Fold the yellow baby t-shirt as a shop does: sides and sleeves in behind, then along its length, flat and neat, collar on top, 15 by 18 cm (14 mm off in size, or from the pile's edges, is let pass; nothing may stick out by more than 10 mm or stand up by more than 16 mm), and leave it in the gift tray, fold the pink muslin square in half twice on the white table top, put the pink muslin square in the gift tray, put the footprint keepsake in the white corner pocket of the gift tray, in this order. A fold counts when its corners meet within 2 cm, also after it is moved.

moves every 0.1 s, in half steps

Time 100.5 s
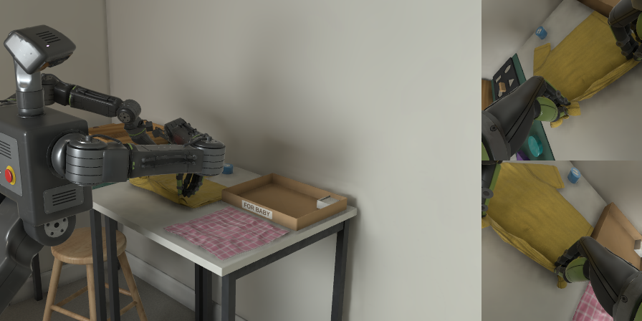C518 R458677706482596478561528574000t516539625i522551626m506546625r487547621l472549609e481621627 L423672737480596481429472435000t514462625i525453625m504451626r487453622l472451610e340602739

R507498503493500504500 L515496512494500506500
R504498502494498506500 L512496509496500505500
R503498501i497477489 L509496506498500504500
hold
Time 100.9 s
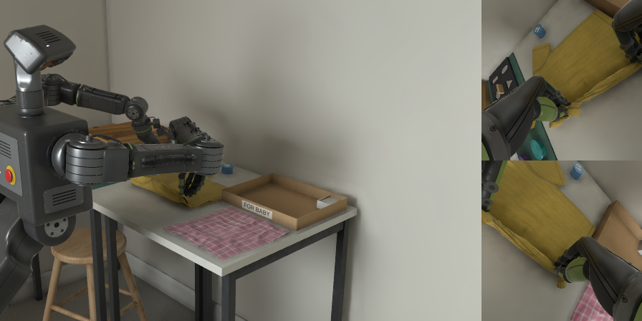C518 R460677707478594474560534572000t516539625i522552626m506546625r487547621l472549609e480621628 L426672740475594477430466437000t514462625i525453625m504451626r487453622l472451610e345602739

R499498498
R499498498
hold
hold
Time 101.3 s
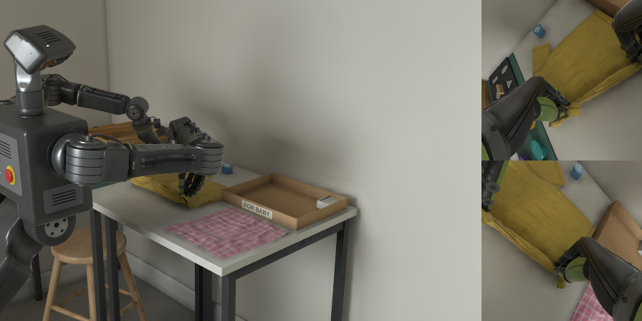C518 R460677707478594474560534573000t516539625i521551626m505546625r487547621l472549609e480621628 L426672740475594477430466437000t514462625i525453625m504451626r487453622l472451610e345602739

R502498499499502503500 L501498502498500501500
R506498501498502504500 L505498504494498501500
R507498503496502505500 L509500506492496503500
R505500504497504507500 L510500508490496504500
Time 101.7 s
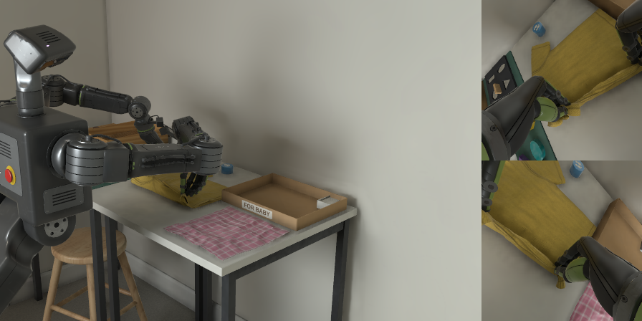C518 R461677708475593472560537571000t516539625i521551626m505546625r487547621l472549609e479621629 L427672741474592472432462437000t514462625i525453625m504451626r487453622l472451610e346603739

R505500504498504508500 L511500510491496505500
R508498505496504509500 L512502511491496505500
R509498506496504509500 L513504513489496505500
R509500506496504509500 L514504515487496506500
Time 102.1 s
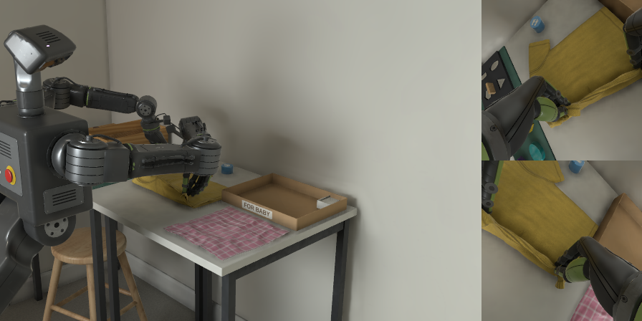C518 R462678710468590471559543568000t516539625i521551626m505546625r487547621l472549609e478622631 L430673744471589464436454439000t514462625i525453625m504451626r487453622l472451610e351605738

R510500505495504510500 L514504515489494505500
R510500505495506510500 L514506515489494505500
R509500506496506509500 L514510515487496506500
R508502505495506508500 L514510515489496505500
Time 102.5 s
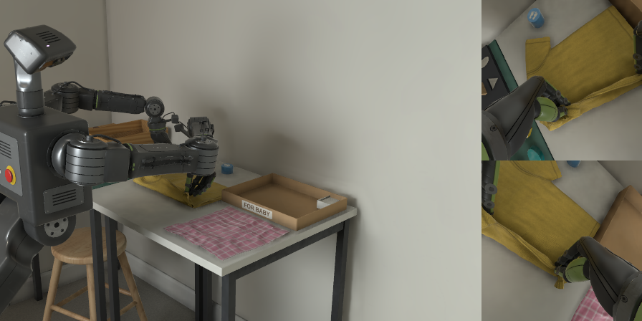C518 R464678711461586469559550564000t516539625i521551626m505546625r487547621l472549609e476623633 L432674747470584455440447441000t514462625i525453625m504451626r487453622l472451610e358608737

R508504505495506508500 L514512515490494506500
R508504505495506508500 L513514513490496506500
R509504506497504507500 L512516509493498504500
R509506506498504504500 L510516508497498502500
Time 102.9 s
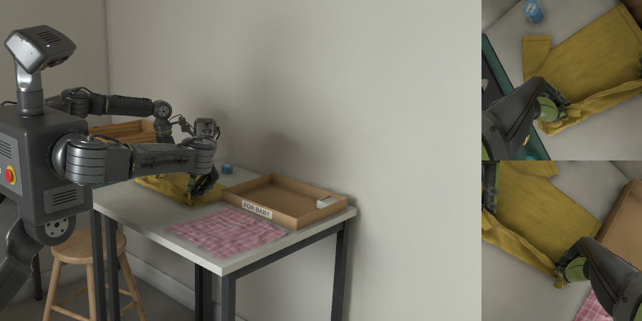C518 R466679713454583468558555559000t516539625i521552626m505546625r487547621l472549609e473624636 L436678750468579448444440443000t514462625i525453625m504451626r487453622l472451610e366613734

R508508505498502504500 L506514506498498501500
R505508504498500504500 L504512502498500501500
L503506501
hold
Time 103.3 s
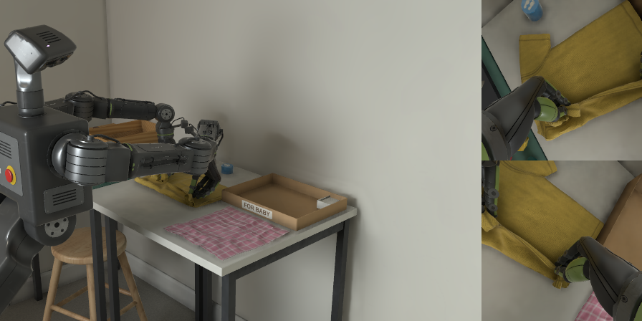C518 R467681714452581467557558558000t516539625i521552626m505546625r487547621l472549609e471624639 L437681751467578447444438444000t514462625i525453625m504451626r487453622l472451610e370615732

hold
R501498497
hold
Rt504538480i497477489
R500496500502500499500t502527487i498487494m499499497r499506501l499505501 L501496497502500499500t503484494i495505498m500500498r500494501l499495500
R500494500504500495500t500504497i500505500m498514502r499514501l499514501 L502496499503500498500t501502498i497491501m500488500r499484501l498486501
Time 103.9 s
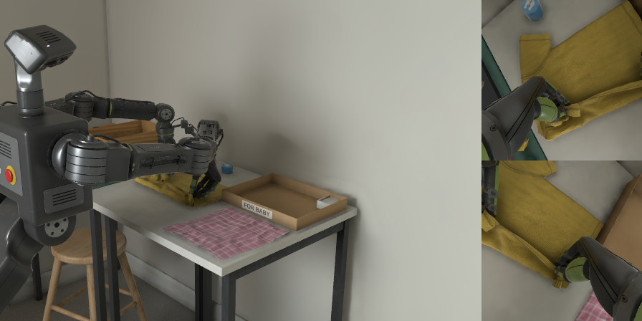C518 R467681714453582467558557558000t516539625i521552626m505546624r487548622l472550610e471624639 L437681751467578447444439444000t514461625i524453625m504450626r487452622l472450610e370615732

R500494500506500494500t499486500i500515499m499520502r500517501l500520500 L503494501505500497500t501515499i498480501m500484500r500478500l500479500
R503496501504500495500t500482501i501516499m500517501r500516500l501515499 L503494501507500496500t502518500i498479499m500481500l501484500
R504496502504500495500t500483501m500513499r501511499l501507499 L503496501507502496500t501515500i498483499r501490499
R504496502506500494500t500493500i500505500m500506499l501505499 L504496502507502496500t500506500i499492500m500494500l501495499
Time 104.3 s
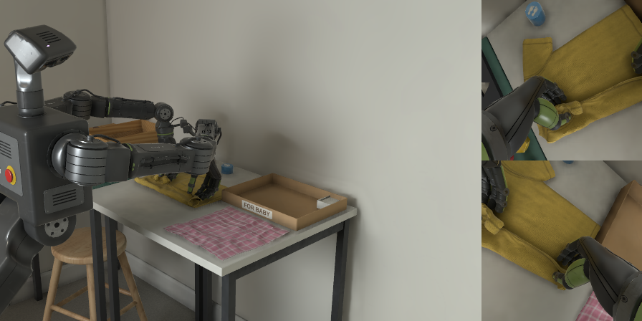C518 R467680715456585470560553560027t515525625i521569626m504566625r487568622l472569609e472624638 L438680752469581451442443442031t515477624i521431625m504430625r487430622l472430610e368614733

R503496501507500493500t500499500e508494490 L505496504507500493500t500501500i500498500e495490503
R504496502509500492500 L505496504511500491500
R504496502510500489500 L505494504514502492500i500501500
R505498504511500488500 L507496503515502491500
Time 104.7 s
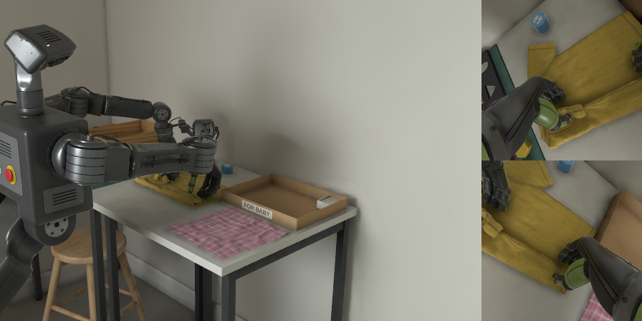C518 R468680716461588474562546563030t515524625i521570626m504569625r488570621l472572609e474623635 L439680754473586456439450439034t515478624i521429625m504428625r488429622l472427609e365612734

R505498504510500486500 L509498506514502489500
R505498504509500488500 L508498509514500489500
R505498504510500489500 L510498508516500488500
R506498506510500489500 L511498510516502488500
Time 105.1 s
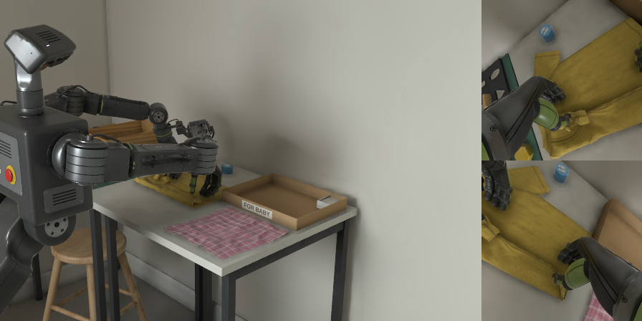C518 R470680718470594482566534567030t515524625i521570626m504569625r488570621l472572609e476623633 L442681756481593468435464434034t515478624i521429625m504429625r488429622l472427609e362611736

R505500504510500489500 L512498511516502488500
R506500506510500489500 L515500512515500486500
R505500504510500489500 L516502514515500486500
R505498504510500489500 L516502514516500488500
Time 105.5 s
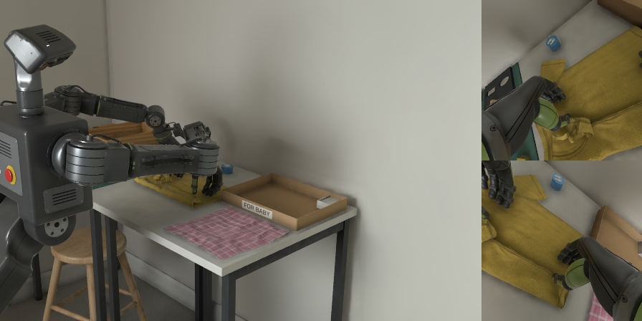C518 R472681720478597489568523569030t515524625i521570626m504569625r488570621l472572609e477623632 L445681760490597479431478431034t515478624i521429625m504429625r488429622l472427609e360611736

R505498504508500490500 L517498516513500490500
R505496504506500494500 L518498517509500492500
R505494504504500495500 L520496521507500493500
R505492504502500496500 L520496521506500494500
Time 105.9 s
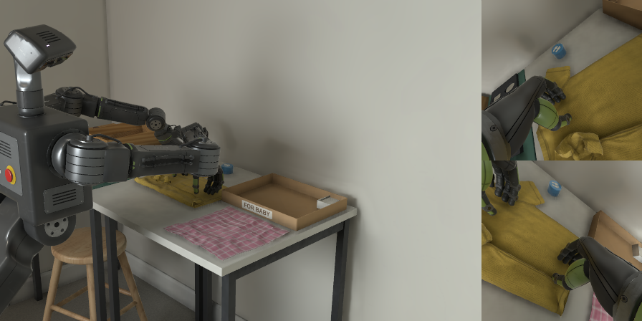C518 R473681722483598493569517570030t515524625i521570626m504569625r488570621l472572609e477623631 L449682764496599486430487430034t515478624i521429625m504429625r488429622l472427609e361612736

R502490503502500496500 L518494517504500495500
R503488501503500498500 L513494513
R503486501503500498500 L508488509502500499500
R503484501503500498500e501486502 L508484505
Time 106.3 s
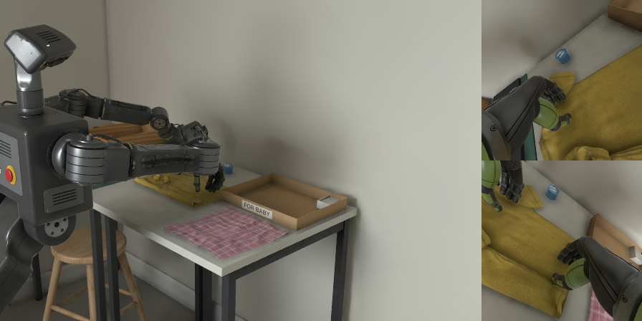C518 R474679723486599495570513570030t515524625i521570626m504569625r488570621l472572609e477623631 L453681769499599488430491429034t515478624i521429625m504429625r488429622l472427609e364613735

R500480500503500498500 L507478503
R500478500503500498500 L505474504
R499476498502500496500e499498503 L502470503e508484497
R500474500e500490500 L501468502
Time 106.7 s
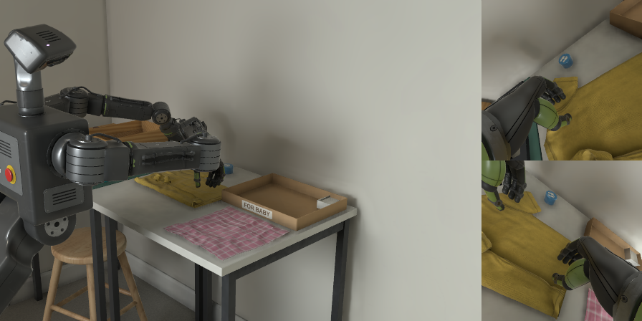C518 R474675723487599497570511571030t515524625i521570626m504569625r488570621l472572609e478620631 L454677770499599488430491429034t515478624i521429625m504429625r488429622l472427609e365611734

R499474498502500499500 L503466501
R499474498502500499500 L502468499
R501482497502500499500 L501478497
hold
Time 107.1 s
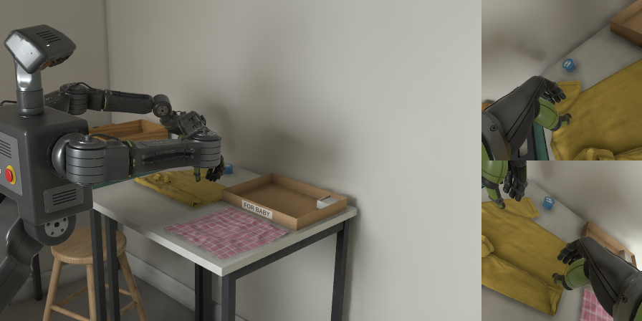C518 R474670723489599498570509571030t515524625i521570626m504569625r488570621l472572609e478617631 L455670770499599488430491429034t515478624i521429625m504429625r488429622l472427609e365608734

L499498498
R499498498
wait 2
L498496497
R498496497
L498498497
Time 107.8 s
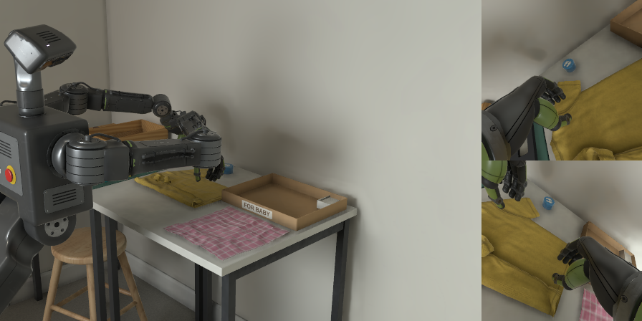C518 R474670723489599498570509571030t515524625i521570626m504569625r488570621l472572609e478617631 L454670770499599488430491429034t515478624i521429625m504429625r488429622l472427609e365608734

L498498497
hold
hold
L493498493502500499500t500495500i500504500m500505500r500505500l500505500
L487498487502500496500
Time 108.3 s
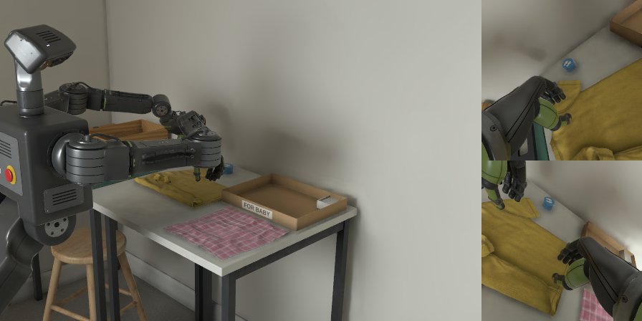C518 R474670723489599499570509571030t515524625i521570626m504569625r488570621l472572609e478617631 L454670770499599489430491429032t515477624i521430625m504430625r488430622l472428609e364608735

R499498498 L482496483502500496500i500504500m500505500r500505500l500505500
L482496478502500496500t500496500i500504500m500505500r500505500l500505500
L480496475503500493500i500504500m500505500r500505500l500505500
L477498474503500493500t500496500i500504500m500505500r500505500l500505500e468486508
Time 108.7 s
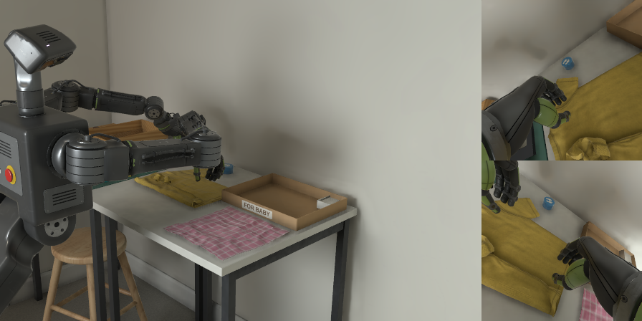C518 R474670723489599499570509571030t515524625i521570626m504569625r488570621l472572609e478617631 L450670766503600491429495429020t515471624i521435625m504437626r488437622l472435609e357607737

L474498474504500495500t500496500i500504500m500506500r500505500l500505500e462488507
L473496472504500495500t500496500i500504500m500506500r500505500l500505500e462494507
L472496470505500492500t500496500i500505500r500504500e462496507
L469500470505500492500t500496500i500505500
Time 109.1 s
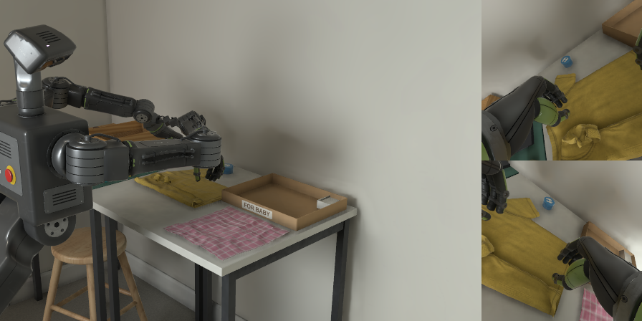C518 R474670723489599499570509571030t515524625i521570626m504569625r488570621l472572609e478618631 L444670761508600494430501429010t515467624i521441625m504443626r488443622l472441609e348604739

L468498468505500492500t500496500
L467498466503500493500t500497499m500501499
L466500464504500495500t501491497i500504498m500503498
L466504464506500494500t500497499i500502499m500501499
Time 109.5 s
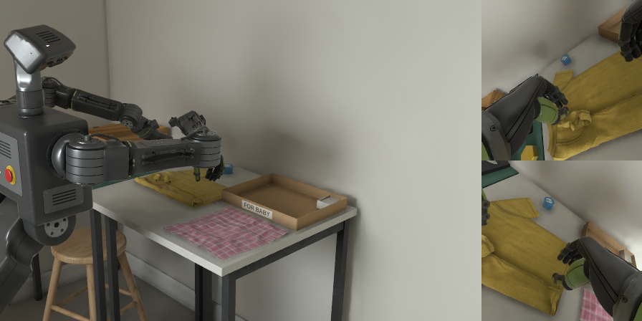C518 R474670724489599499570509571030t515524625i521570626m504569625r488570621l472572609e478617631 L437670754513599498430507429001t516461623i521445625m504445625r488444622l472441609e339605740

L466506464506500494500t500494498i500504499m500502500
L466508464506500494500t501489496i499506498m500503499e469508500
L470510467506500494500t501486494i499508497e476504499
L475510471506500494500t501492497i500505498m500501499e474512500
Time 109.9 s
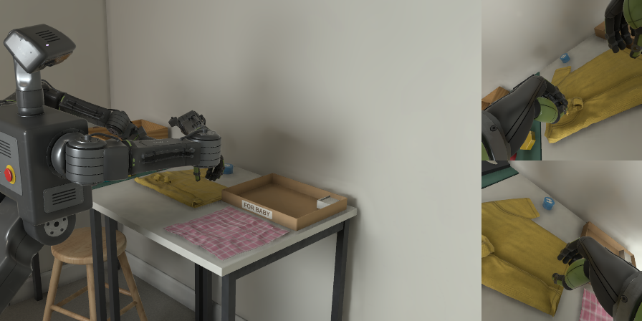C518 R474670724489599499570509571030t515524625i521570626m504569625r488570621l472572609e478617631 L430672747518598502431514429000t515455621i520447624m504448624r488444622l472441609e331607740

L479514478505500497500t500507503i501498501m500496502
L485518483505500497500i500498501
L489528486505500497500
L493530488502500496500
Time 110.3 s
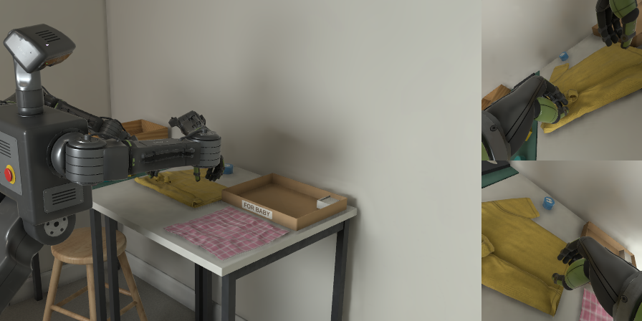C518 R474670724489599498570509571030t515524625i521570626m504569625r488570621l472572609e478617631 L427677743521598506431519430002t515462624i521445625m504444625r488444622l472441609e328611740

L496528493
L498524497502500499500
L499520498
L501516497
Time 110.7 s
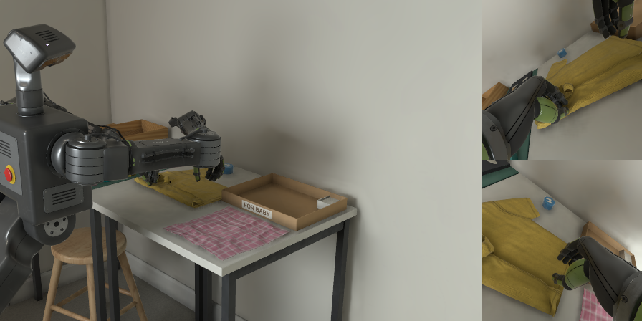C518 R474670724489599499570509571030t515524625i521570626m504569625r488570621l472572609e478617631 L426683743522597507431521430003t515462624i521445625m504444626r488444622l472441609e328615739

hold
L501500497
hold
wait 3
L503500501t500506500i500494500m500494500r500494500l500495500
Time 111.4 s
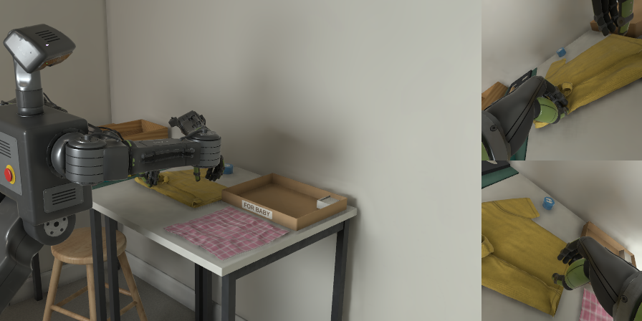C518 R474670724489599499570509571030t515524625i521570626m504569625r488570621l472572609e478617631 L426684743522597507431521430003t515462624i521445625m504444626r488443622l472441609e328616739

L504500502t500521500i500484500m500485500r500485500l499485500
L504500502498500501500t501537498i500471500m500472500r500472500l500478501
L505500504498500504500t501550495i500469501m500469500r500466500l500469497
L504502502494500506500t502554491i500466499m500466500r500468500l500471494
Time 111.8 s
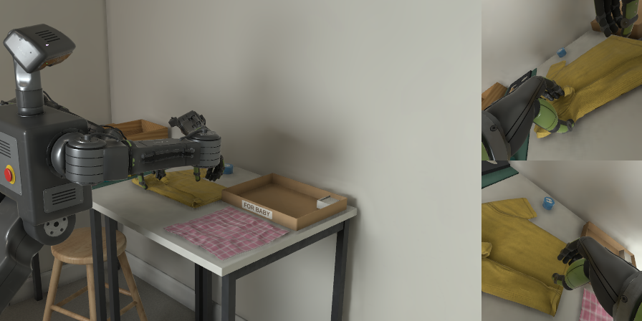C518 R474670723489599499570509571030t515524625i521570626m504569625r488570621l472572609e478617631 L428683744521598506431519430058t516490624i521417626m504417626r488416623l471417610e329615740

Re500500500 L503506501494500506500t502546487m500476499r500479499l501480493e515488502
L504506502496500505500t502529488m500487499r500489499l501490495
L505496504498500504500t499514491
L507494503498500504500t497498501i500498499r500498500
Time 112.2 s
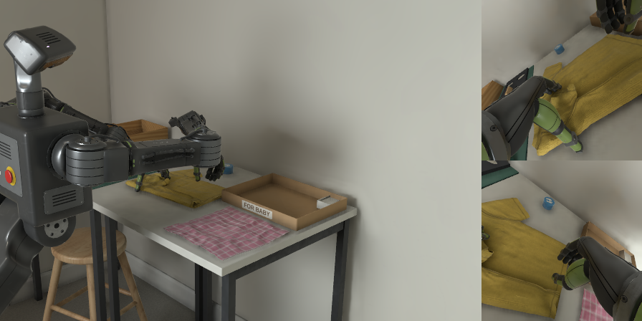C518 R474670724489599499570509571030t515524625i521570626m504569625r488570621l472572609e478617631 L428684745517599502430513429096t518530615i521396625m504394625r488394622l473398604e332613740

L507496503497500502500t496488505
L505498504497500502500t498483508
L504498502t499487506
L504496502499500503500
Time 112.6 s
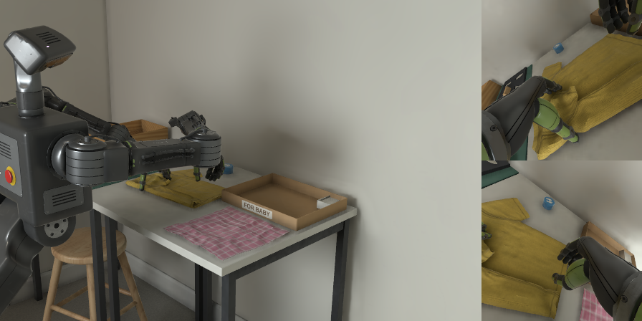C518 R474670724489599499570509571030t515524625i521570626m504569625r488570621l472572609e478617631 L429684746515599500430510429096t516514622i521398625m504394625r487393622l473398603e333612740

L504496502499500503500
L506498501498500501500l499498499
L507498503498500501500
L505496504
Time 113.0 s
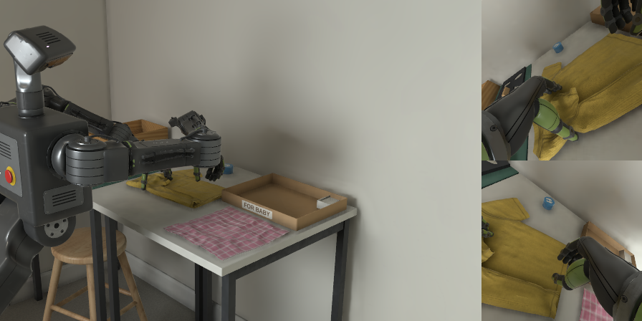C518 R474670724489599499570509571030t515524625i521570626m504569625r488570621l472572609e478617631 L431684747514599498430508429096t515513623i521398625m504394625r487393622l472396603e335611740

L504496502499500503500
L504498502
L504498502498500501500
L504498502
